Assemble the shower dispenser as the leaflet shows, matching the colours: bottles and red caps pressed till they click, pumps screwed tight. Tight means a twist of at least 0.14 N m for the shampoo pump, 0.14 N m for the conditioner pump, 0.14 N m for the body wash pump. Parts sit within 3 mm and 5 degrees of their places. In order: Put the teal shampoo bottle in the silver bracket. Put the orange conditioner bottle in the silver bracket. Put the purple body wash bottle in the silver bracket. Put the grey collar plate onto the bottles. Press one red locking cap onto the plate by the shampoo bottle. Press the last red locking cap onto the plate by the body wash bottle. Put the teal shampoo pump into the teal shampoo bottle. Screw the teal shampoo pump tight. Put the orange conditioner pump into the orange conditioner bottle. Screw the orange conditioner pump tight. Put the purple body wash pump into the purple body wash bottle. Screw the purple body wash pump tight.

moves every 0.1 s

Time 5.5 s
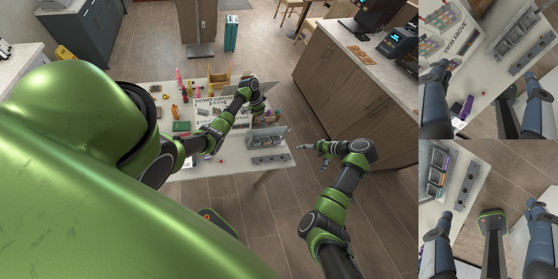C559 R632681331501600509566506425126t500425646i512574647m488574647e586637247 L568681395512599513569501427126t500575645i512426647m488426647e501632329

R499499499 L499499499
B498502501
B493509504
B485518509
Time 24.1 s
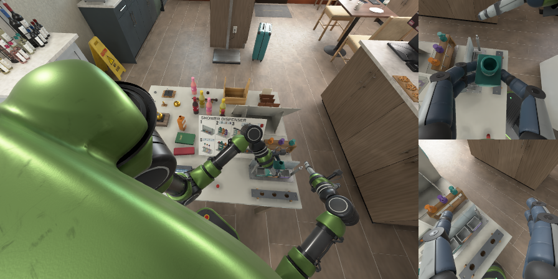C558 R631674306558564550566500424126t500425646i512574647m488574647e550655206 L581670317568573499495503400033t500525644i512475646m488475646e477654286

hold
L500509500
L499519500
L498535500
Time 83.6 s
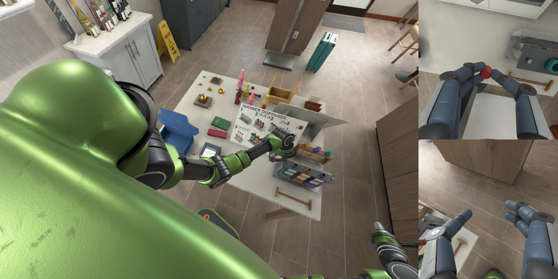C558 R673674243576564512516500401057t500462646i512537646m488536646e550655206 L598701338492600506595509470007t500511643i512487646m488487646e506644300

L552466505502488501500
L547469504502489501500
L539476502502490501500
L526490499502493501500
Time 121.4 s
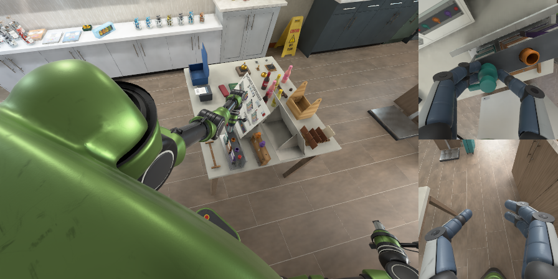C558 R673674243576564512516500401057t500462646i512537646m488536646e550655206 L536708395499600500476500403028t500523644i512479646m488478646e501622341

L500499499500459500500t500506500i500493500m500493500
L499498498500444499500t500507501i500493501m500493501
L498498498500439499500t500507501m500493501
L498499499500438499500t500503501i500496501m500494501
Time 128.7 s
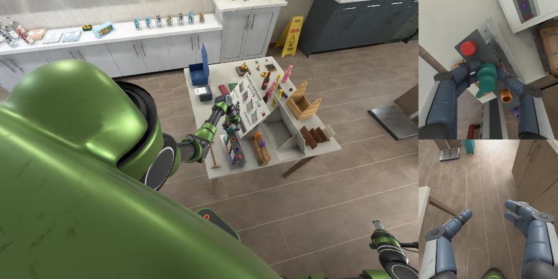C558 R673674243576564512516500401057t500462646i512537646m488536646e550655206 L536709395499600500585501447025t500521644i512480646m488479646e488640326

L499499499499569500500t500486495i500511496m500511496
L500499499499569500500t500484494i500512496m500511496
L500499499499569500500m500512496
L500498500499568500500t500483494i500512496
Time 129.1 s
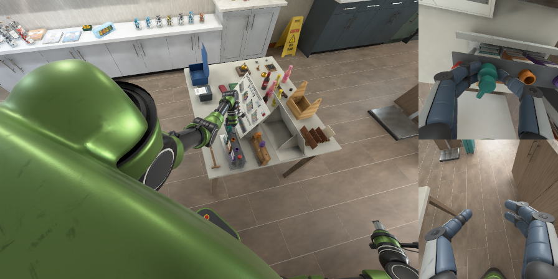C558 R673674243576564512516500401057t500462646i512537646m488536646e550655206 L536709395500600500518500402024t500521644i512481646m488480646e496628338

L500498499500569501500
L500498500500569501500i500512496
L500499500500569501500
L500498500500569501500
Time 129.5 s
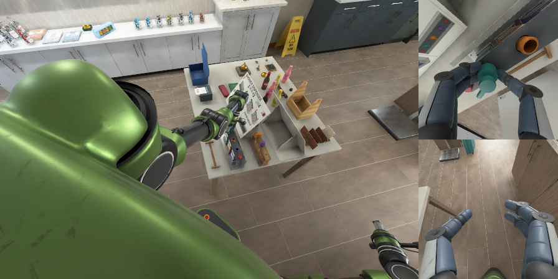C558 R673674243576564512516500401057t500462646i512537646m488536646e550655206 L536709395500600500440500420024t500521644i512481646m488481645e505621340

L500499500500569500500
L500499500501569500500
L500499500501565501500
L500498499501546501500
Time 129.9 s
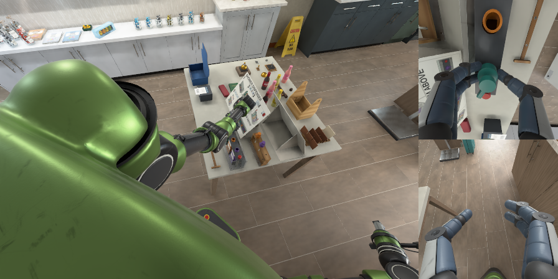C558 R673674243576564512516500401057t500462646i512537646m488536646e550655206 L536709395501600500401501489024t500521644i512481646m488481645e504631329

L500498500501524501500
hold
hold
Lt500484494i500511496m500510497
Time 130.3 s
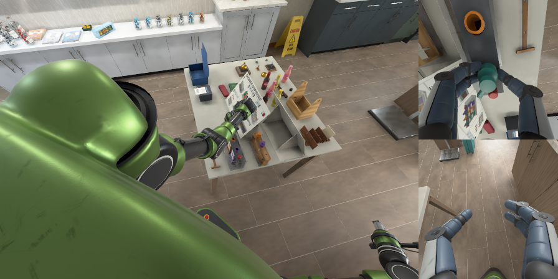C559 R673674243576564512516500401057t500462646i512537646m488536646e550655206 L536709395500600500400500510024t500521644i512481646m488480646e503634326

L500498499t500488496i500508498m500508498
L500496499t500496499i500503499m500503499
L499495498t500501500i500499500m500499500
L499495498t500502500i500498500m500498500
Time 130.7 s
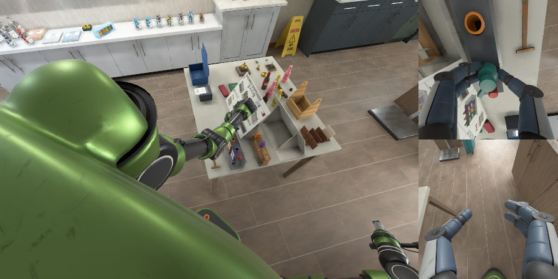C559 R673674243576564512516500401057t500462646i512537646m488536646e549655206 L536709395500600500400500510027t500523645i512479646m488479646e502634325

L499495498501496500500t500503500i500497500m500497500
L499497498501477500500t500503500i500497500m500497500
L499499499500455500500
L499500500500440500500t500501500i500497500m500498500
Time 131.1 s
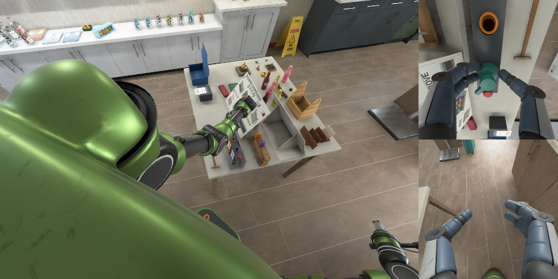C558 R673674243576564512516500401057t500462646i512537646m488536646e549655206 L536708395500600501403500477033t500526645i512477646m488476646e503632329

L499500500499434500500t500501500i500497500m500498500
L499500500499433500500t500501500i500497500m500498500
L499498499499432500500m500498500
L498497497500432500500
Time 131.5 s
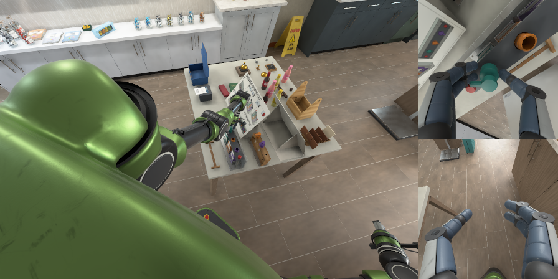C559 R673674243576564512516500401057t500462646i512537646m488536646e549655205 L536708395499600501450500414036t500527645i512474646m488474646e504622339

L498497497500431499500t500501500
L498498497500432499500
L499499498500432499500
L499500499500432499500
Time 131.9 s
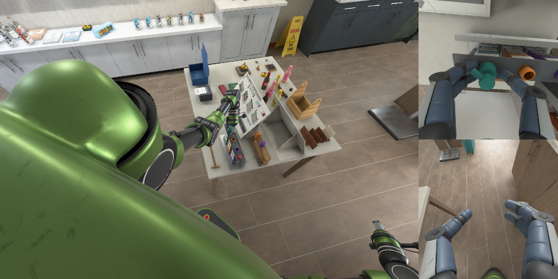C559 R673674243576564512516500401057t500462646i512537646m488536646e550655206 L536708394498600501529501404038t500528645i512473646m488474646e496629337

L499500499500432499500
L500499499500432498500
L499499499500432498500
L499499499501431499500
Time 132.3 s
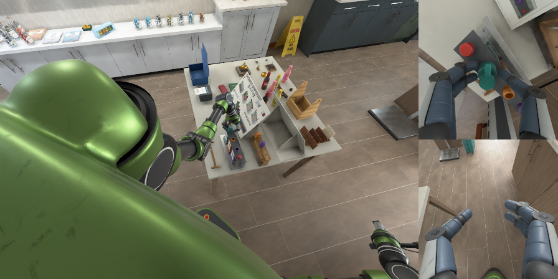C559 R673674243576564512516500401057t500462646i512537646m488536646e550655206 L536708395498600499590501457038t500528645i512473646m488474646e488639326

L499499499501431499500t500498500i500501500m500501500
L500499499501432499500t500496499i500503499m500503499
L500499500502436499500t500498500i500503500m500502500
L500499500502455499500t500496500i500504500m500504500
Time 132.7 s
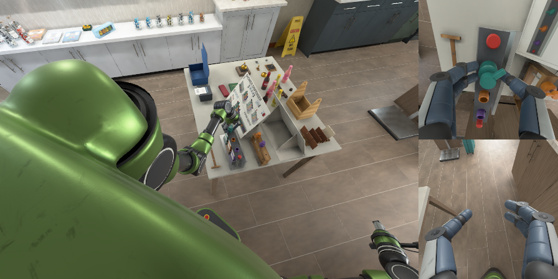C558 R673674243576564512516500401057t500462646i512537646m488536646e550655206 L536708395500600498594501535033t500525645i512476646m488475646e483647313

L500499500502476500500t500497501i500503501m500503501
Lt500497501i500504501m500503501
L499500500501502500500t500499500i500501500m500501500
L499500499500522500500t500487495i500510497m500509497
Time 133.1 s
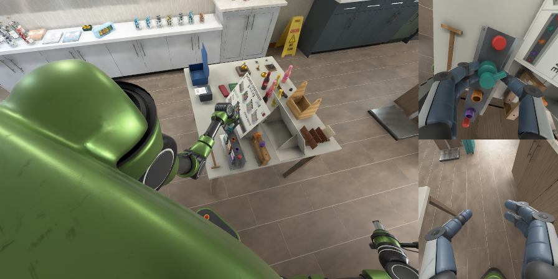C558 R673674243576564512516500401057t500462646i512537646m488536646e550655206 L536708395500600499590500544028t500523646i512478647m488478646e482648310

L499500499500542500500t500478490i500518493m500516494
L499500499500557500500t500484493i500513495m500511496
L499499499500563499500t500484494i500514496m500510497
L499498499500564499500t500483494i500515495m500512496
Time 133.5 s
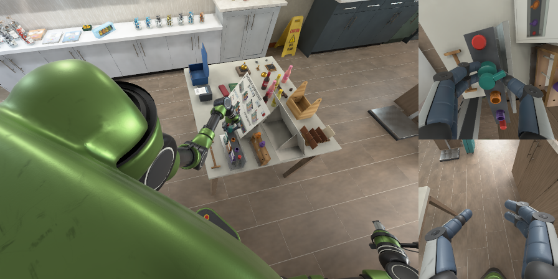C558 R673674243576564512516500401057t500462646i512537646m488536646e550655206 L536708394499600500598501479024t500521644i512479646m488481645e484645318

L499498499500565499500t500481493i500516495m500513496
L499498499499564500500i500517494m500514495
L499498499499565500500m500514496
L500498500499564500500m500513496
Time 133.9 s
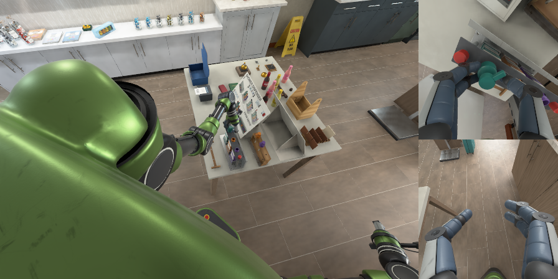C558 R673674243576564512516500401057t500462646i512537646m488536646e550655206 L536708394499600501555501416023t500520644i512479646m488481645e490636330

L500498499499565500500
L500498499499564500500t500482494i500516495
L500498499499565500500
L500498500500565501500
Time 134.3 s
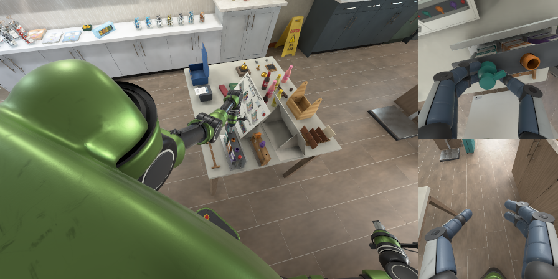C559 R673674243576564512516500401057t500462646i512537646m488536646e550655206 L536708395500600500480501402023t500521644i512480646m488481645e499625339

L500499499500565501500t500484494i500514496m500511497
L500498499500565501500i500513496
L500498498500565501500t500485494m500509497
L500498498501565501500t500486495i500512496
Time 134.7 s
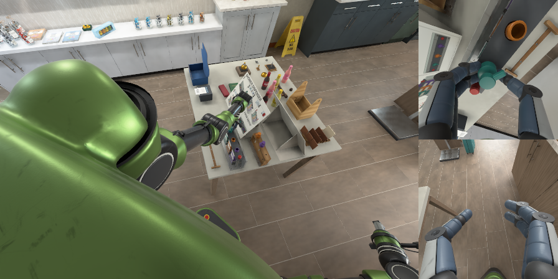C559 R673674243576564512516500401057t500462646i512537646m488536646e550655206 L536708395501600500417501444024t500521645i512480646m488481646e504624336

L500498498501561501500t500489496i500509497m500507498
L499498497501543501500t500496499i500503499m500502499
Lt500501500i500499500m500499500
L500498498t500502500i500498500m500498500
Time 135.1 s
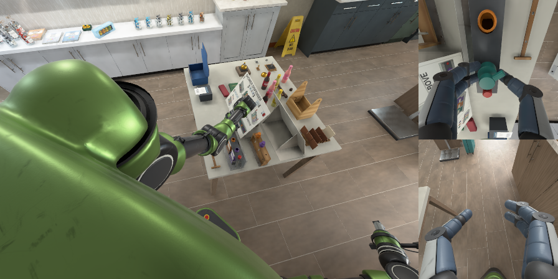C559 R673674243576564512516500401057t500462646i512537646m488536646e549655205 L535708394501600500401501488027t500522645i512478646m488479646e503632328

L500498498501502501500t500503500i500497500m500497500
Lt500504500i500496500m500497500
L499499499501496500500t500508500i500493500m500492500
L499499500500477500500t500506500i500494500
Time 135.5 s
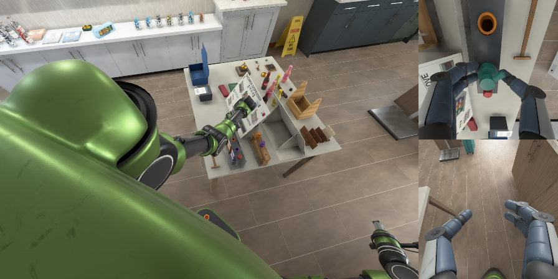C558 R673674243576564512516500401057t500462646i512537646m488536646e549655206 L536708394500600501401500486038t500528645i512474646m488474646e503632328

L499499500500455500500
L500499501500440500500
L499500500500434500500i500499500
L499499499500433500500
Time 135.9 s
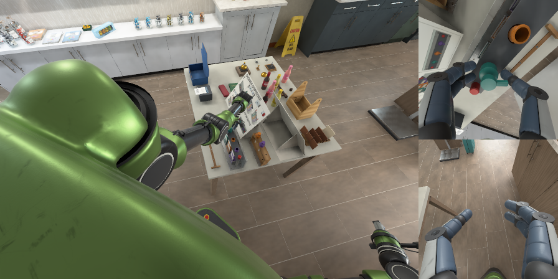C559 R673674243576564512516500401057t500462646i512537646m488536646e549655206 L536708395499600501434501425043t500531645i512471646m488470646e505624337

L498498497499432500500t500497500i500503500m500503500
L498497497499432499500t500494499i500505499m500504499
L498498498499432499500t500498500i500503500m500502500
L499499499500432499500t500493499i500506499m500505500
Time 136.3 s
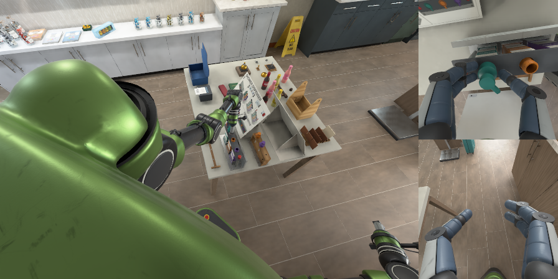C559 R673674243576564512516500401057t500462646i512537646m488536646e549655206 L536708395498600500510501400036t500527645i512474646m488473646e498626339

L499499499500432499500t500485496i500512497m500512498
L499499499500432499500t500482494i500514496m500514496
L500499499500432499500t500503501i500498501m500498501
L499499500501432499500t500506502i500495502
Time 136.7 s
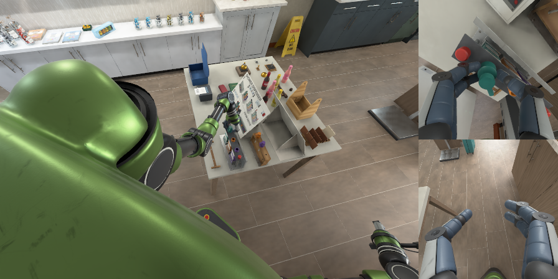C559 R673674243576564512516500401057t500462646i512537646m488536646e549655206 L536708395498600499580501439027t500522644i512478645m488478645e489637329

L499499500501436499500t500499501i500500501m500500501
L499499499501455499500t500483494i500513496m500513496
L500499499501476499500t500470486i500524491m500524491
Lt500469484i500525490m500524490
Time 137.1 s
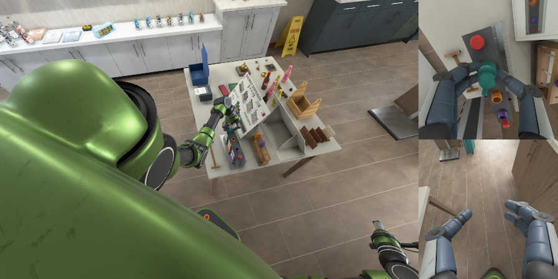C558 R673674243576564512516500401057t500462646i512537646m488536646e550655206 L536708395499600499599500485023t500520644i512479646m488481645e485644319

L499498500501499500500t500471486m500522492
Lt500473487m500521492
Li500523491
Lt500474488m500520492
Li500522492m500519493
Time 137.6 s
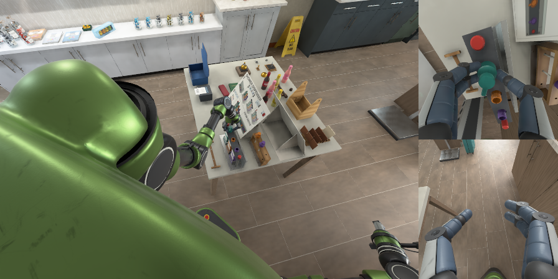C559 R673674243576564512516500401057t500462646i512537646m488536646e549655206 L536708395499600499599501485023t500520643i512480646m488481645e484644318

Lt500475489
L499498499500503499500i500521492
L499498499500519499500
L499498499500537500500
L499499499500550500500t500476489i500520492m500518493
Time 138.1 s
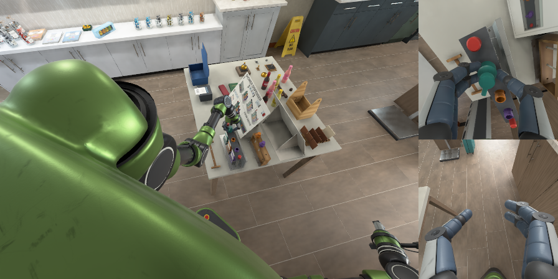C558 R673674243576564512516500401057t500462646i512537646m488536646e550655206 L536708395499600500594501467023t500520644i512480646m488481645e486642322

L499498499500554500500t500476490
L499498499499547499500t500477490m500517494
L499498499499537500500
L499498499499530500500i500520493
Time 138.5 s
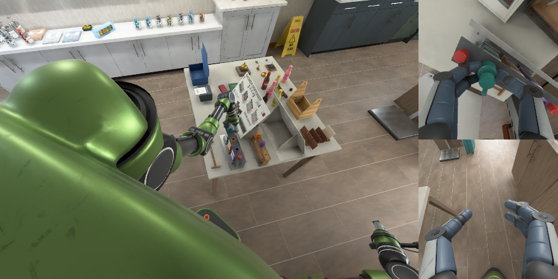C559 R673674243576564512516500401057t500462646i512537646m488536646e549655206 L536708394499600500561500421023t500520644i512480646m488481645e490635331

L499498499500528500500
L500498499500527500500
L500498499500527500500
L500498499499527500500
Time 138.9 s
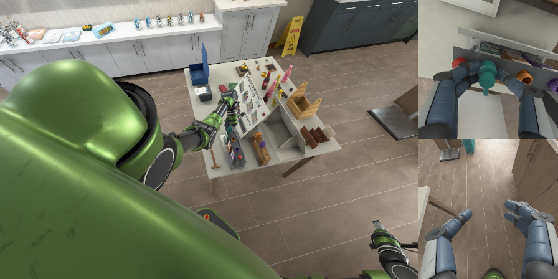C559 R673674243576564512516500401057t500462646i512537646m488536646e550655206 L536708394499600500533501406023t500520644i512479646m488482645e494631335

L500498499499526500500
L501498499500518500500t500478491i500520492m500515494
L501498499500510500500
hold
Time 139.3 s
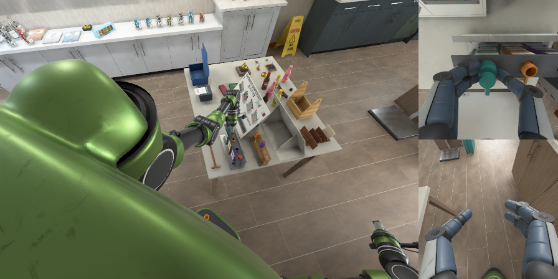C559 R673674243576564512516500401057t500462646i512537646m488536646e550655206 L536708394499600500511500401023t500520644i512479646m488483645e497628337

Lt500479491m500513495
hold
L500499499500500500500
hold
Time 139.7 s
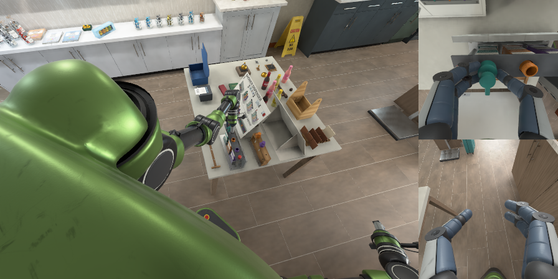C559 R673674243576564512516500401057t500462646i512537646m488536646e550655206 L536708394499600500511500401023t500520644i512479646m488483645e497627338

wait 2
Lt500482493i500517494m500511496
Lt500492498i500507498m500505499
Lt500501500i500499500m500499500
Lt500502500i500498500m500498500
Lt500503500i500497500m500497500
Lt500503500i500497500m500496500
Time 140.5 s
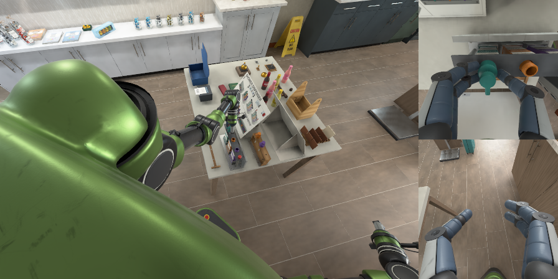C559 R673674243576564512516500401057t500462646i512537646m488536646e550655206 L535708395499600500511500401028t500523644i512476646m488481645e497627338

Lt500503500i500497500m500496500
hold
Lt500500499
Lt500501500i500499500m500496500
L499499498500499500500t500502501i500499500m500496501
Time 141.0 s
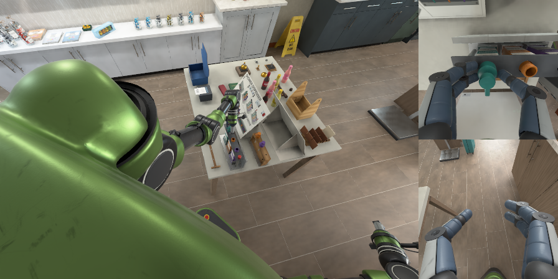C559 R673674243576564512516500401057t500462646i512537646m488536646e549655206 L536708394499600500510500401034t500526644i512473646m488477646e497627338

L500499499500489500500m500496501
L501498499500474500500t500502501
L501498499500462500500i500499500
L500498499500458500500m500499500
